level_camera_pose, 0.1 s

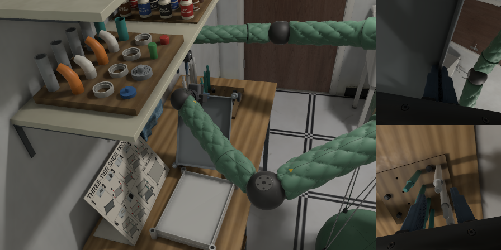R -132 1036 1651, 0 100 0, -94 0 33, 40. L -14 940 1284, 45 50 74, 14 -86 50, 3. Base. Camera 1298, -6 65 76, 100 10 0
R467759663500600500406500533040 L497735571545550574514414550003 B500500500

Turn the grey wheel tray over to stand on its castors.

R467759663500600500405500533040 L500743581544563564518424563000
